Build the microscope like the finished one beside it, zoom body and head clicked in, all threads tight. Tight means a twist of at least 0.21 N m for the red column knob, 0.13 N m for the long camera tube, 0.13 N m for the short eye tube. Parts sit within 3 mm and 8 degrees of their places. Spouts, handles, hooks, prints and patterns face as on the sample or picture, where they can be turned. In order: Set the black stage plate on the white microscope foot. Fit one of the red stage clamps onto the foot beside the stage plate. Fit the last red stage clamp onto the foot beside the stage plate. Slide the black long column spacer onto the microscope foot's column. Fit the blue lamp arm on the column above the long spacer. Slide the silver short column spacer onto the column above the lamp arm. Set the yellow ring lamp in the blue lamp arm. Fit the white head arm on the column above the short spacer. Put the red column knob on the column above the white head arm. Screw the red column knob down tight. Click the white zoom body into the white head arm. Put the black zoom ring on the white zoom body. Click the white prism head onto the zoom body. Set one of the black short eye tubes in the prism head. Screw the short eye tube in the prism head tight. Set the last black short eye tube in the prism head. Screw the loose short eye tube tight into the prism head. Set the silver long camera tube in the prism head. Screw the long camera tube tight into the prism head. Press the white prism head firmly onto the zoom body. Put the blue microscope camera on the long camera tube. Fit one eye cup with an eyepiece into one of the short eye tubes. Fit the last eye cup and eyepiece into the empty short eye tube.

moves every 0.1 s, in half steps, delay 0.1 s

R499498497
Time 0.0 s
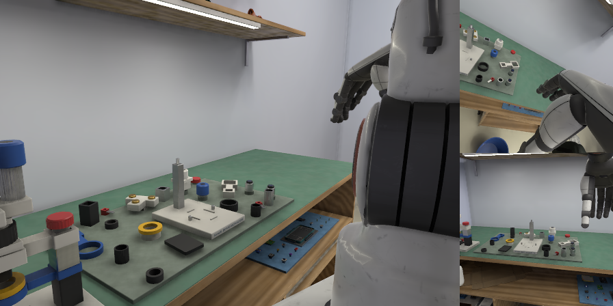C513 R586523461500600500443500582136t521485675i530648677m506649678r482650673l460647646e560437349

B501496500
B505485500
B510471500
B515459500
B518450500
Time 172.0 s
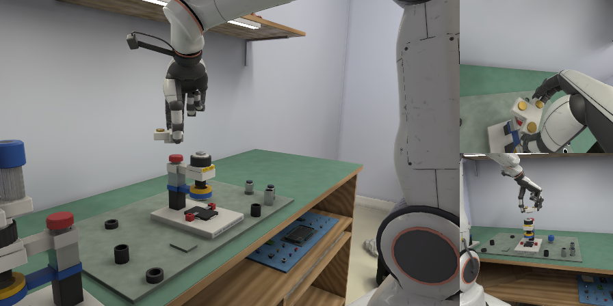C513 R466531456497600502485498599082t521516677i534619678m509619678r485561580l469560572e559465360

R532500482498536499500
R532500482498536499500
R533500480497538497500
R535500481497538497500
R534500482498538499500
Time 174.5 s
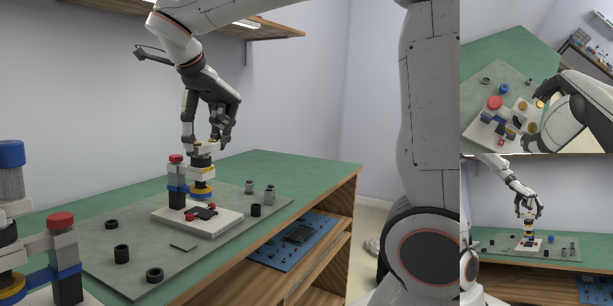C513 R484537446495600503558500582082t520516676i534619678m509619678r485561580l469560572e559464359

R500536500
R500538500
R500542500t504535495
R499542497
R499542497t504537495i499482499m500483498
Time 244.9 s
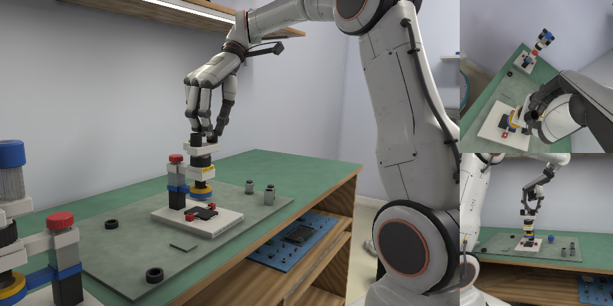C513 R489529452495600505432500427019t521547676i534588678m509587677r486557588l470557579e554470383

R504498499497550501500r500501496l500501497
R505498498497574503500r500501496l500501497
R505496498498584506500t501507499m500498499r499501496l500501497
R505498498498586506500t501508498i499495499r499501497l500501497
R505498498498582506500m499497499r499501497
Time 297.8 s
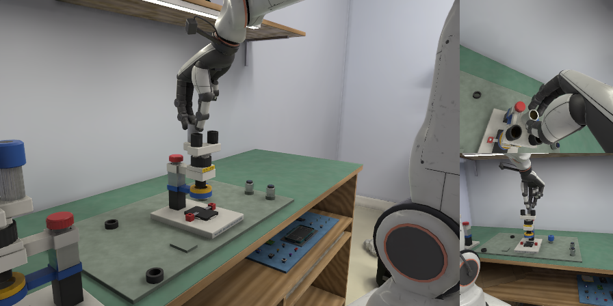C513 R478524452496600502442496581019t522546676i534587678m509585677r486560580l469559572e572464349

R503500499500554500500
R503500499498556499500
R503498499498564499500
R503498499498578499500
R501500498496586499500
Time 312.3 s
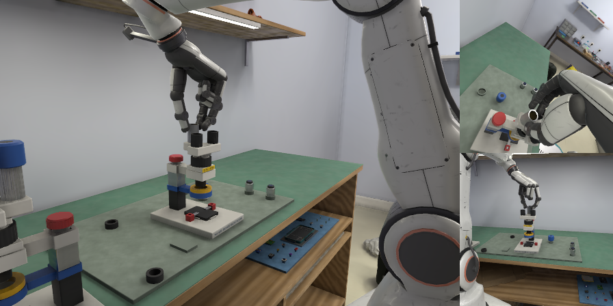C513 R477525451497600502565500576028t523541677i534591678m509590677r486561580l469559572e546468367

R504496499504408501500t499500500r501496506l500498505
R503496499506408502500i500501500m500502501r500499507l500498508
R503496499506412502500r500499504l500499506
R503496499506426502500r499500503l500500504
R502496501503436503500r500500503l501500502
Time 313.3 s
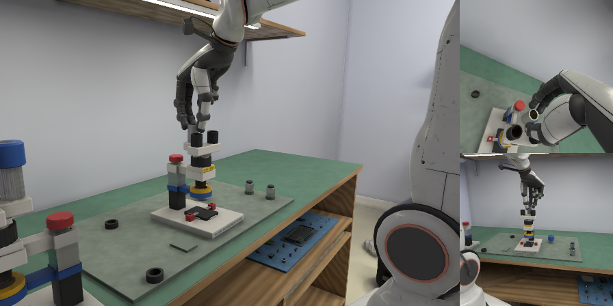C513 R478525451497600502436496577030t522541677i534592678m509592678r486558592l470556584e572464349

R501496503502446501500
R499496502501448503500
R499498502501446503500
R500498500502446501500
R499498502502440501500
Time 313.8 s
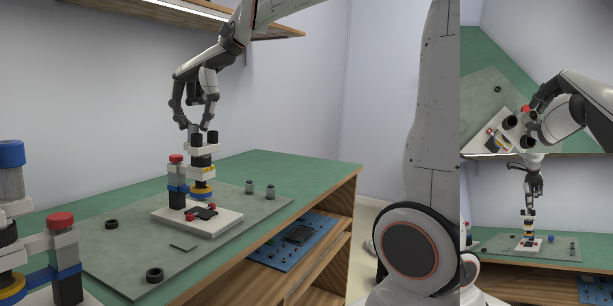C513 R477524452497600503406496535030t522541677i534592678m509592678r486557593l470555585e567464354

R499498502500432500500
R499498502501428498500
R500498500501424498500
R500498500501418498500
R500500500501418498500t500505500i500495500m500495500
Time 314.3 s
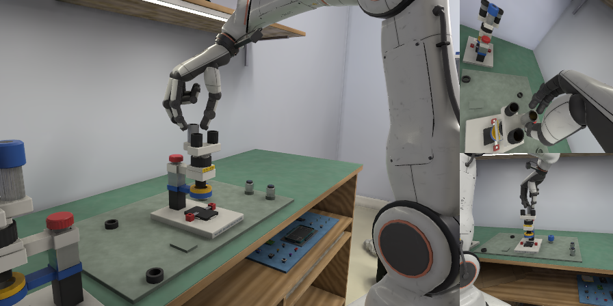C513 R477524452496600504405498468030t522541677i534592678m509592678r486557593l470555585e559466371

R498500499499422497500t500506500i500494500
R499498497499426496500i500494500m500495500
R498498499499440497500t500503499i499499499m500499499
R498498499499468497500t500506498i499497499m500498499r500501497l500501498
Rt500510497i499496498m500497498r500500496l501500496
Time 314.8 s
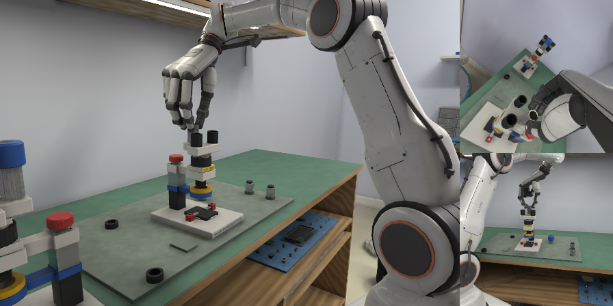C513 R476524452495600504444500417021t522545677i534588678m509587678r486557593l470555584e546476391

Rr500500496l501501496
R501498496i499494499m500496499r500500496l501501496
Rr500500496l501501496
Ri499495499r500501496
Rr500501496l500501497
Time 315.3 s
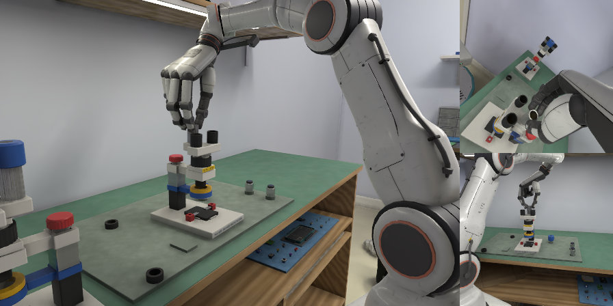C513 R476524452496600503445500417019t522546676i534587678m509586677r486557586l470557578e545477392

R503498499500502500500r499501496l500501497
R503498499497524501500
R504498499497554501500r499501497l500501497
R504498499499570502500
R504498499499580504500
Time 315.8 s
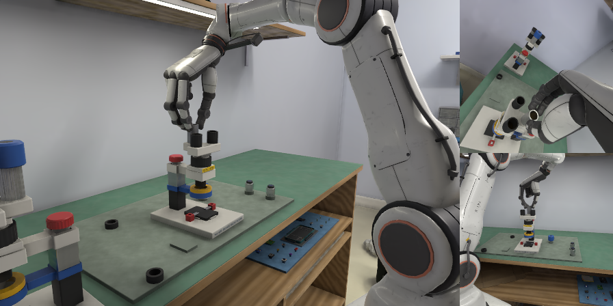C513 R477525452497600502424499434019t521546676i534587678m509586678r486558581l469558574e549474388

R504498499499586504500r500502499l500501499
R504498499501584504500
R504498499501580504500
R504498499501574504500
R504498499501570503500
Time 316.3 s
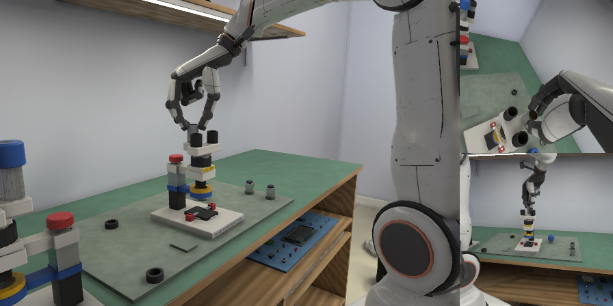C513 R477525452497600501400497506019t521546676i534587678m509586678r486560580l469560572e561465366

R504498499501564503500
R504498499501558503500
R503498497502556501500
R503498499502554501500
R503498499500552500500
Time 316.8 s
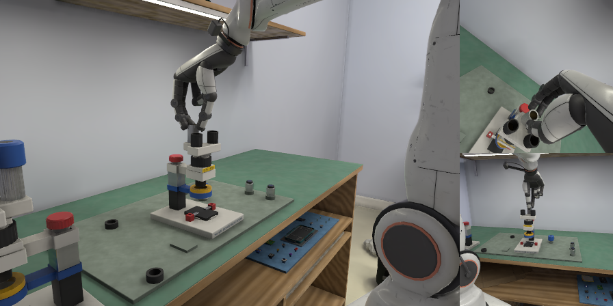C513 R477524452496600502420496559019t522546676i534587678m509586678r486560580l469560572e569464352

R503498499500554500500
R503498499500554500500
R503498499500544500500t500505499i500497499m500498499
R502498501501522498500t500501500i500499500m500499500
R502498501501506498500t500499500i500501500m500501500
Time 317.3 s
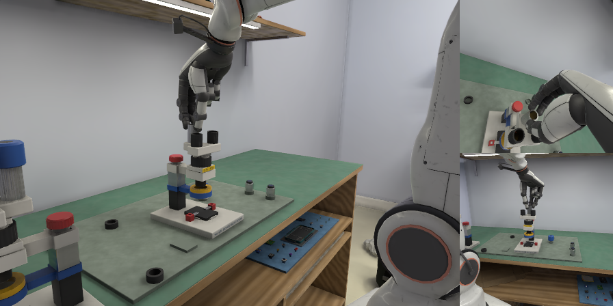C513 R477524451495600502454496589020t522546676i534587678m509586678r486560580l469560572e572464349

Rt500499500i500502500m500502500
R503498499500490500500t500498500i500502500m500502500
R502500501503470499500t500498500i500503500m500503500
R502500501503454499500t500497500i499503500m500503500
R502498501502448501500m500503500r500498503l500499502
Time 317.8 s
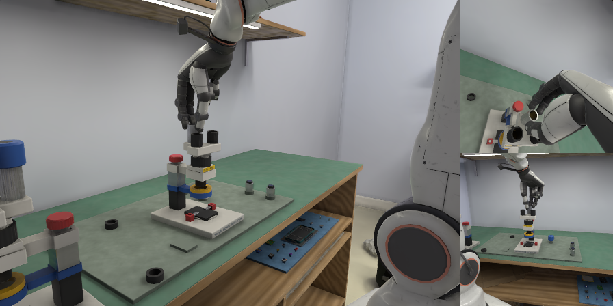C513 R478524452497600503442496582026t521543677i534591678m509589678r486560580l469560572e572464349

R502498501502446501500r500499505l501497507
R501498503502446501500r500499505l501498505
R499498502502446501500r500499509l501498507
R499498502500444500500l501499506
R500498500500442500500r500499507l501499505
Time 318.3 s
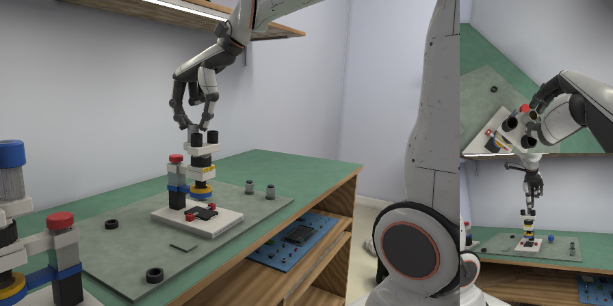C513 R477524452497600504409495542029t521541677i533592678m509592678r486558589l469556580e568464353

R500498500500436500500r500500503
R500498500500430500500l500500501
R500500500500426500500r500500501
R498500499501422498500
R498500499501418498500t500502500i500497500m500498500
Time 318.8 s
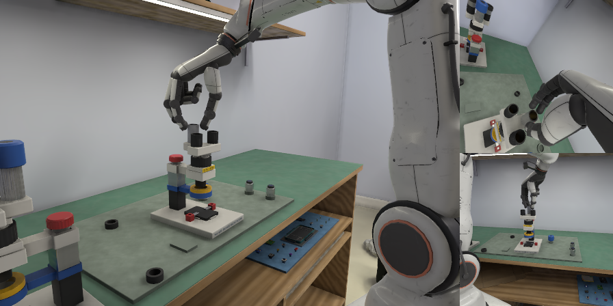C513 R477524452496600504403497478029t521541677i533592678m509592678r486557594l469556584e560466368

R498500499501418498500t500505500i500494500m500495500
R498500499499424496500i500494500
R499498497499430496500t500501500i500498500m500499500
R499500497499452497500t500503499i500498499m499500499r500500499
Rt500507498i500496498m499498499r500500496l501500497
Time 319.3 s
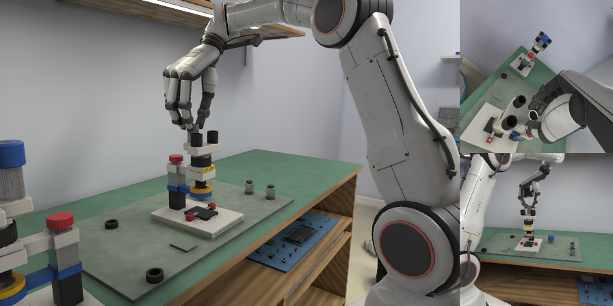C513 R477524452495600504440500420022t522544677i533588679m509588678r486557594l469556584e547474389

R503498499496522499500t500509497i499495498m500497498l501501496
R503498499496554501500m500497499r500500496
R503496499497570501500t501508498i499495499m500497499r500500496l501501496
R503496499497578503500r500500496
R504498499499582504500r500501496l501501497
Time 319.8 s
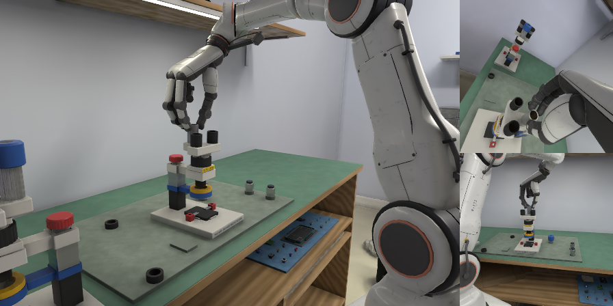C513 R477525452497600502415499447019t521546676i534587678m509586677r486557588l470557579e551471384

R505498498501584504500t502508498r500501496l500501497
R503496497501580504500
R503496497501574504500r499501496l500501497
R503498499501568504500
R503498499501564503500r499501497l500501497
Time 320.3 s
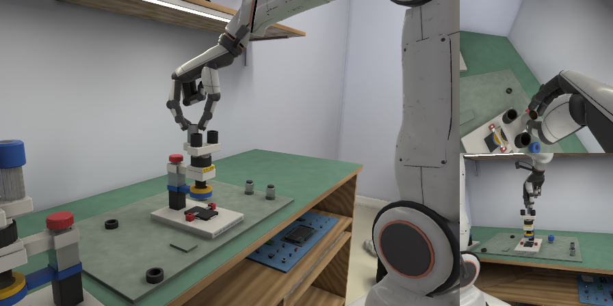C513 R477525452496600501402496519019t521546676i534587678m509586677r486558582l470559574e563464362

R503498497502558501500
R503498497502556501500i499494498r500502498
R503498499499556502500
R503498499499554502500
R503498499500552500500
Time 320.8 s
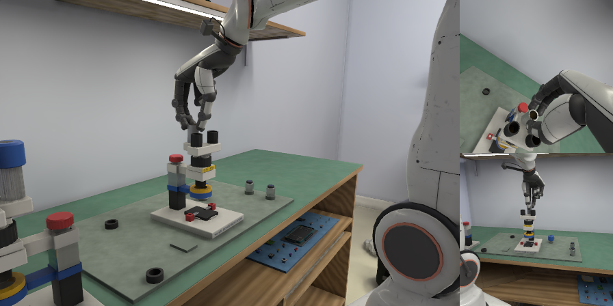C513 R477525452496600501427496568019t521546676i534587678m509586677r486560579l469559572e570464350

R503498499500552500500
R503498499500544500500t501505499i499497499m500499500
R503498499501524498500t501501500i500499500
Rt501499500i500501500m500501500
R502498501500500500500t501498500i500502500m500501500
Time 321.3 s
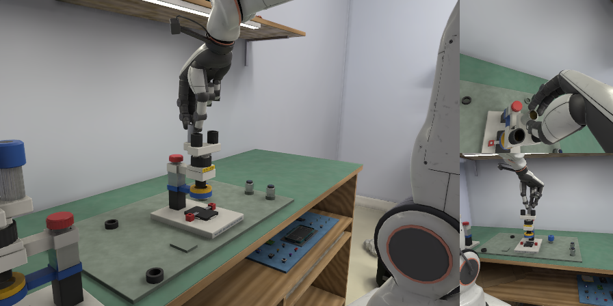C513 R477524451496600503455496589020t520546676i534588678m509586677r486560579l469559572e572464349

R502498501500490500500t501498500i500502500m500502500
R502500501501470498500t500498500i500502500m500503500
R500500500503454499500
R502498501502448501500t500499500i500502500m500502500r500499502l500499502
R502498501502448501500t500499500m500502500r500496505l501496504
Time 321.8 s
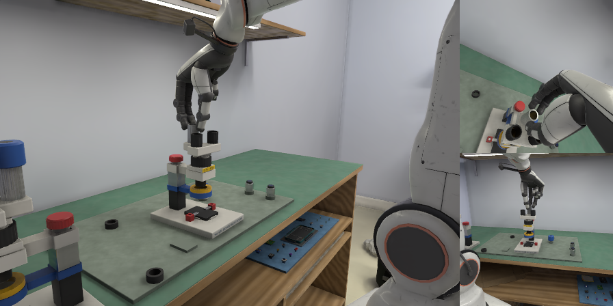C513 R477525452497600503434496575026t521543676i534591678m509590677r486560579l469559572e572464349

R502498501502446501500t500498501r500498509l501497507
R500498500502444501500m500501501r500499506l501499505
R499498502501444503500i499500500m500501501r500500503l500500503
R499496502499442502500r500500503l500501504
R500498500500436500500
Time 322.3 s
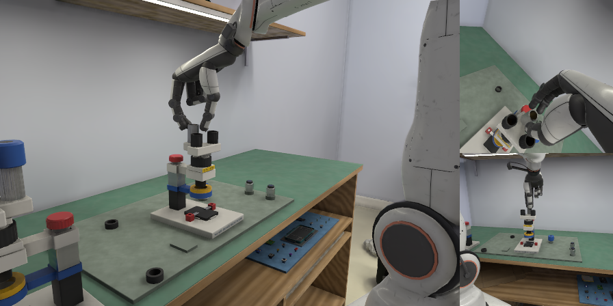C513 R477524452496600504405495532030t521541677i534592678m509592678r486557588l469556579e567464354

R498500499501430498500r500500503l501500502
R498500499501426498500r500500503l501500502
R500498500501422498500r500500503
R500498500501416498500t500503500i500498500m500498500l500499502
R498500499499420497500t500507500i500494500m500495500
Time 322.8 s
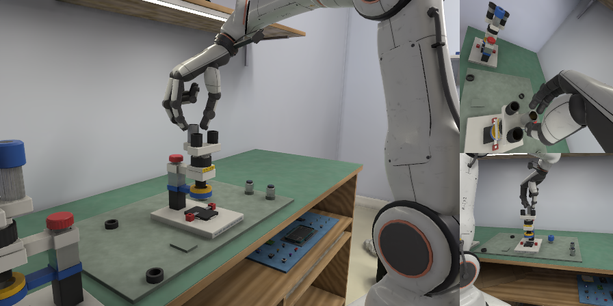C513 R477524452496600505407498463030t521541677i533592678m509592678r486557593l470557584e558467373

R498500499499424497500m500495500
R499498497499430496500t500502500i500498500m500498500
R499498497499454497500t500504498i500498499m500500499l501500499
R499500497t500508497i499496498m500498498r500500496l501501496
R503500499496522499500t500511497i499495498m500497498
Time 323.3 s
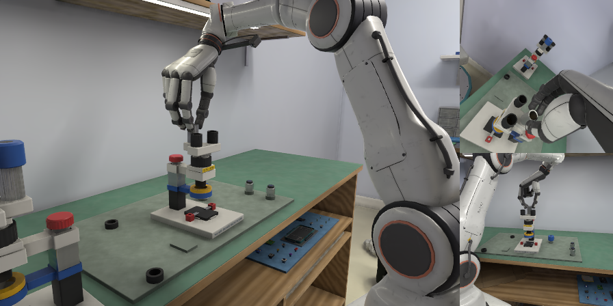C513 R477524452495600504443500418021t522545677i534588678m509587677r486557593l470556584e546476391

R501498498496554499500t500509497r500500496l501501496
R503496499497568501500t501509498r500500496l501501497
R503498499497576503500t503508498i499495499r500500496l501501497
R503498499499582504500t504508498r500501496l500501497
R503498499501584504500t505508498m500497499r499501496l500501497
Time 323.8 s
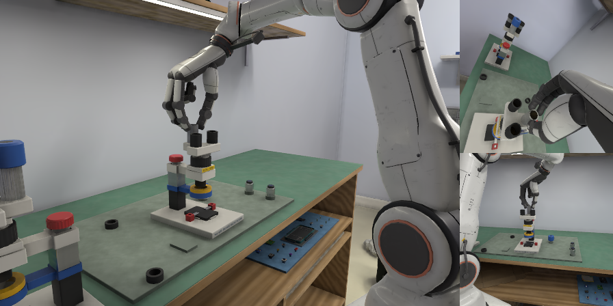C513 R477525452497600501408498460019t518547676i534588678m509587677r486557586l470557578e554469380

R503496497501578504500
R504496499501574504500t507508498r499501496l500501497
R504498499501562504500
R503496497503534503500i499494498l500501497
R501496498504510501500t509507499r500502498
